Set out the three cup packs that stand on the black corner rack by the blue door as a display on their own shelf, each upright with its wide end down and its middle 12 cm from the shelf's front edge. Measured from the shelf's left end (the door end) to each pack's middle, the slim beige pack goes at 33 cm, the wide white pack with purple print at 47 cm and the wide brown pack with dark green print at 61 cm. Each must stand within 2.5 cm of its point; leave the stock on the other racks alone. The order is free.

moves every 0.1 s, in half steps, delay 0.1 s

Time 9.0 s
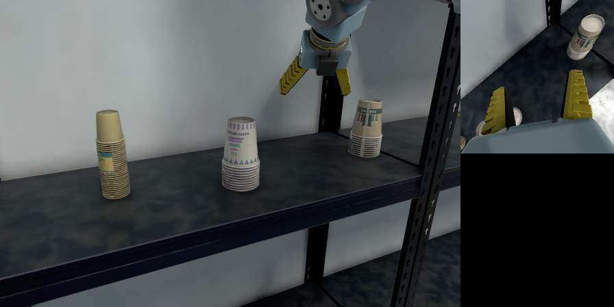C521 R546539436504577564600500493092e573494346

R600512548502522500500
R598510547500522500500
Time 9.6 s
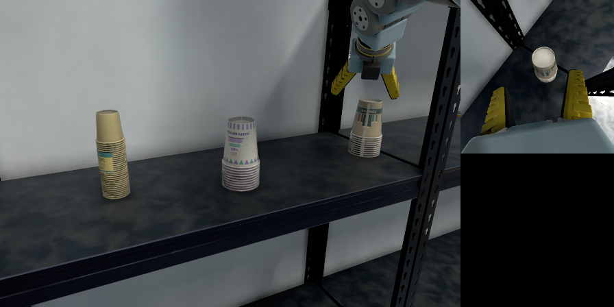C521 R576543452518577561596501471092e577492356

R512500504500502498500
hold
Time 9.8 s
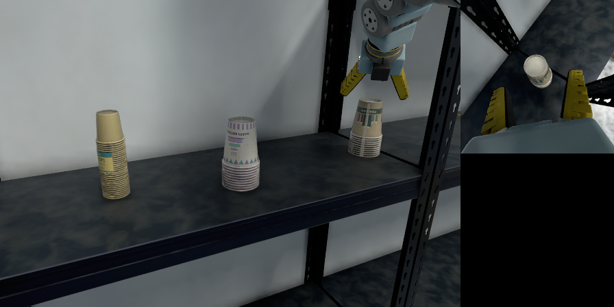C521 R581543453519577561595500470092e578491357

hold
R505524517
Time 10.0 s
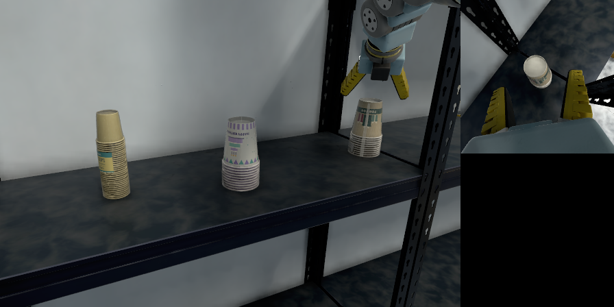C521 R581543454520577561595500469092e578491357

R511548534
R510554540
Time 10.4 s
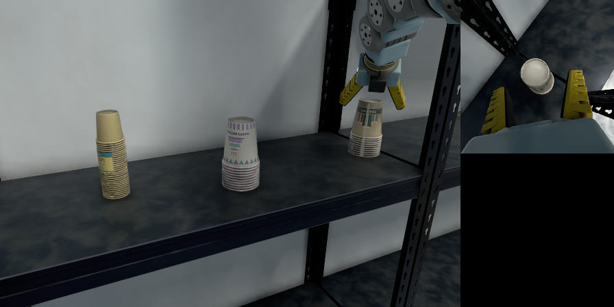C521 R583552460520577561595500469092e572492364

R506538525e470498538
R506530515e477494529
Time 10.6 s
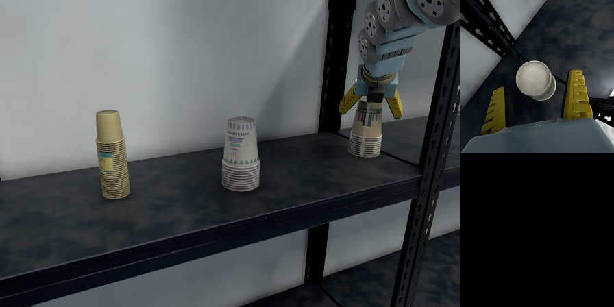C521 R584557464519577561595500470092e568492369

R502520510
R499510504
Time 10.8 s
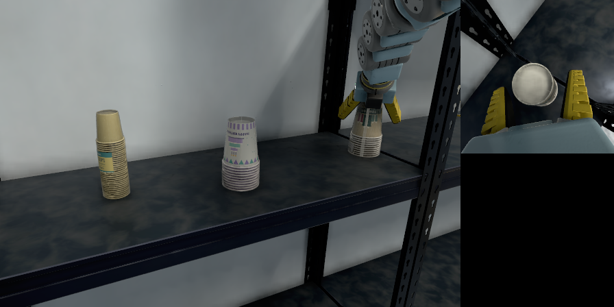C521 R585561466520576562595500469092e565491373

hold
R500498502
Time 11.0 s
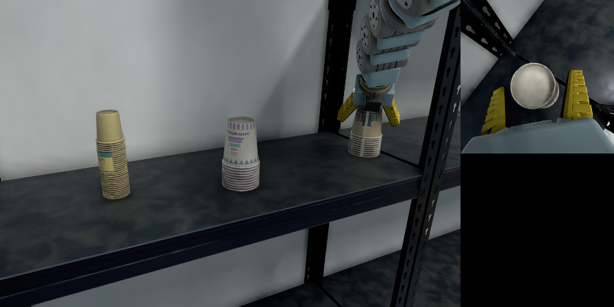C521 R585562466520577561595500469092e564491374

R500498502500500500460
R500500500500500500460
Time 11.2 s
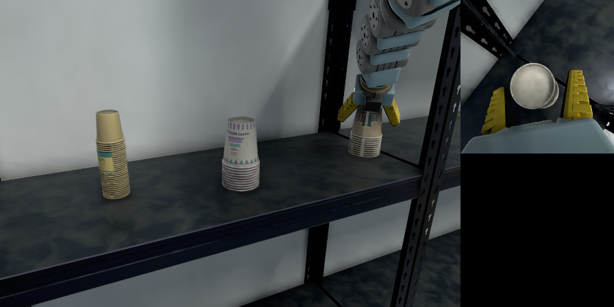C521 R585562466520576561595500469092e564490374

R500500500500500500460
R500500500500500500460
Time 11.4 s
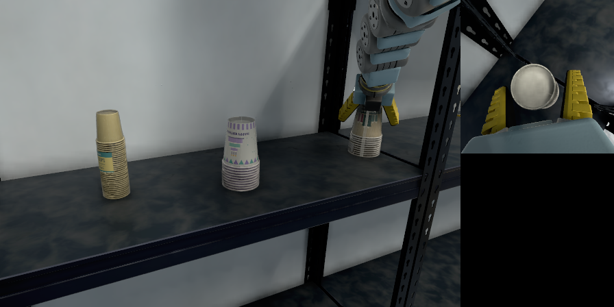C521 R585562466520576561595500469089e564490374

R500500502500500500460
R500500500500500500490
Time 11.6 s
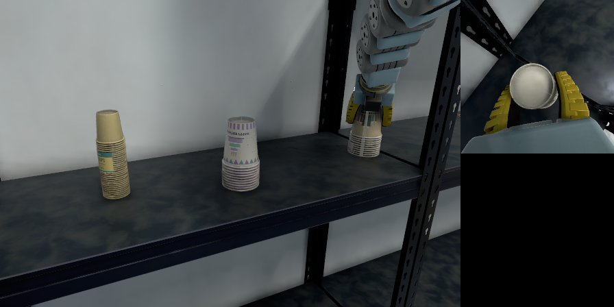C521 R585562466520576561595500469061e564490375

R500498500500500500490
R500490500500500500490
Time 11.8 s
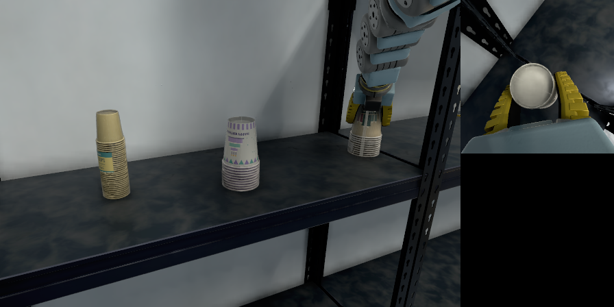C521 R585562466520576561595500469060e564490375

R500476500
R500468500
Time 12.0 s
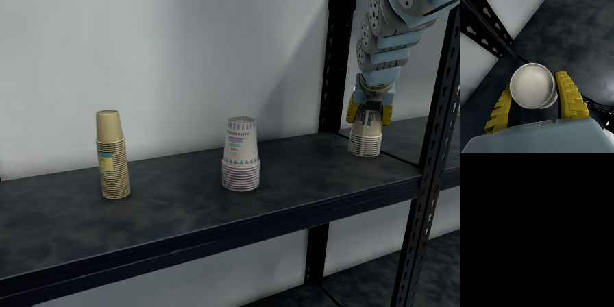C521 R585561466520576561595500469060e564490374

R502468498
R500478500
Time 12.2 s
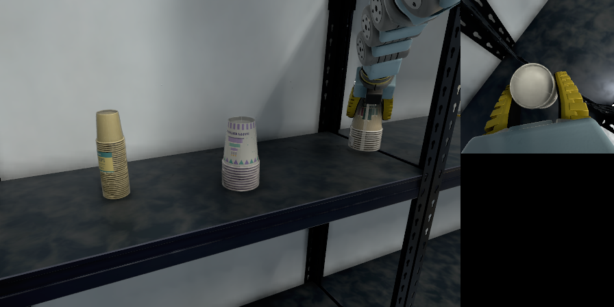C521 R585557466520576561595500469060e566490372

hold
hold
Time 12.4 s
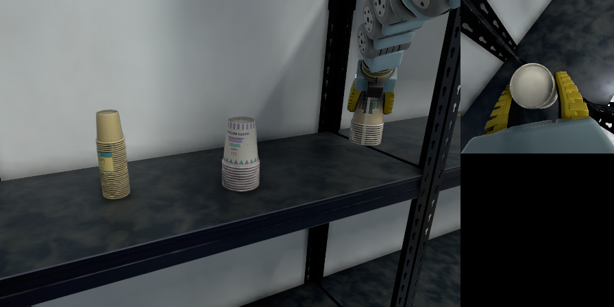C521 R585554466520576561595500469060e567490371

hold
R480500487500494500500
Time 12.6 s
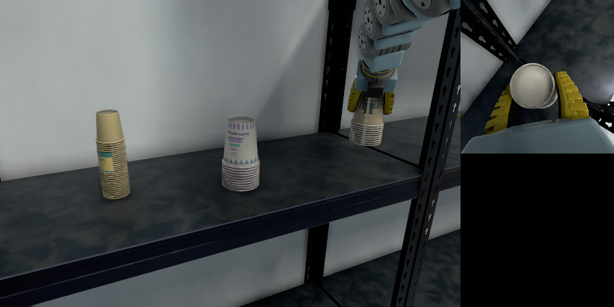C521 R585555466520576561595500469060e567490371

R456500471500488500500
R436502456502482500500
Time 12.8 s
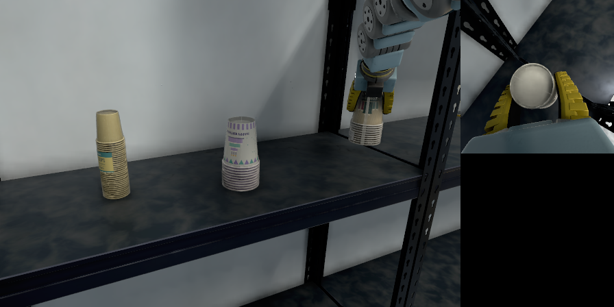C521 R584554466520576561595500470060e568491370

R425502450502478502500
R419504447500474502500
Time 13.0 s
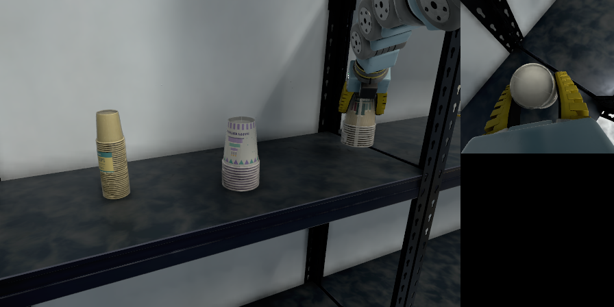C521 R576554461516576563597499477060e569495364

R417502447500474502500
R417504445498476502500
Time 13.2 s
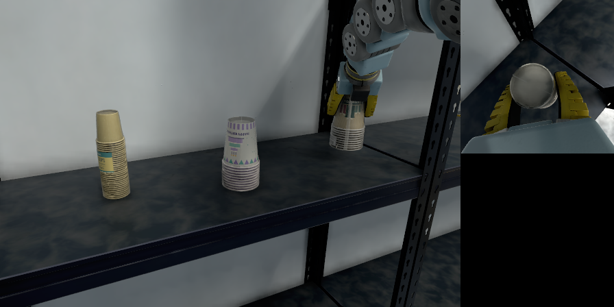C521 R570554456511576564599500483060e571498357

R419506447500476502500
R426508452500476500500
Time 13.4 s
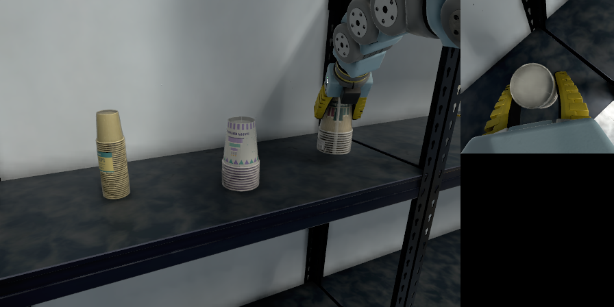C521 R558554448504576565600500495060e571500352

R436510456500480500500
R443514463500482502500
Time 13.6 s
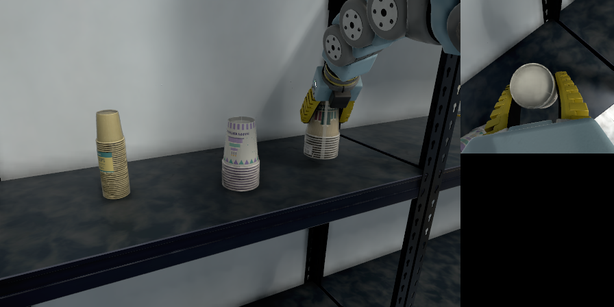C521 R550555443498576565600499503060e570502347

R453520466498486502500
R465522475498492500500
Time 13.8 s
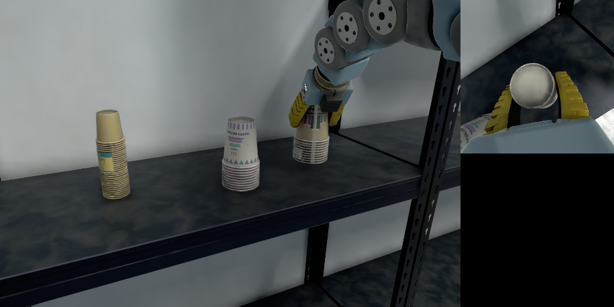C521 R543556439494576565599500510060e570504344

R474522484500496500500
R487520492
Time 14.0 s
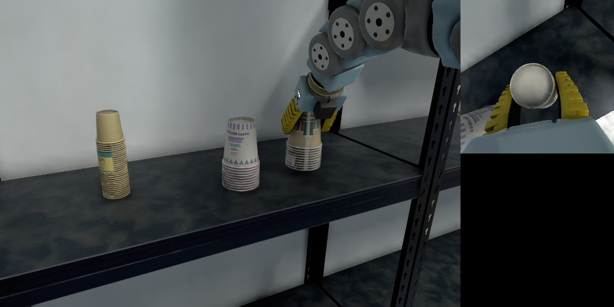C521 R539559436492576564599500513060e568505342

R496516497500500500534
R500510500
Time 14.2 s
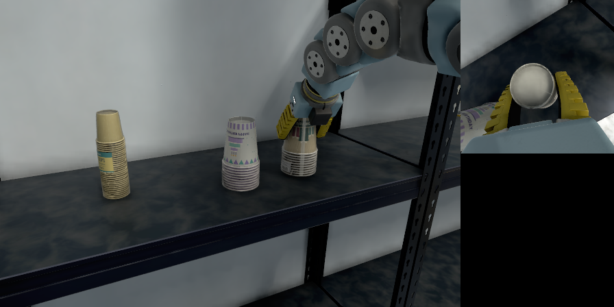C521 R537561434491576564599500514060e567506341

hold
hold
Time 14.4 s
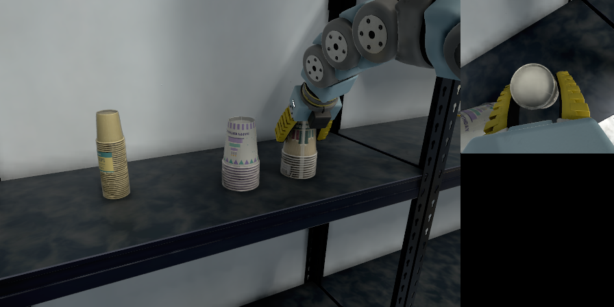C521 R537562435491576564599500514064e567507341

hold
hold
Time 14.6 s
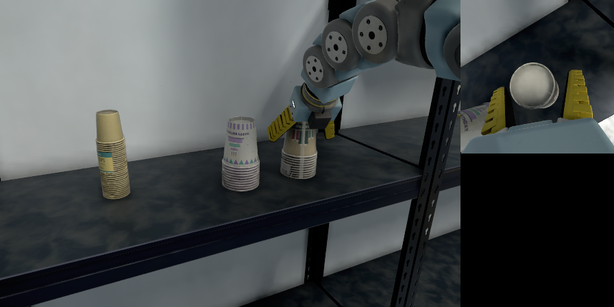C521 R537562434491576564599500514091e567507341

hold
hold
R501472496
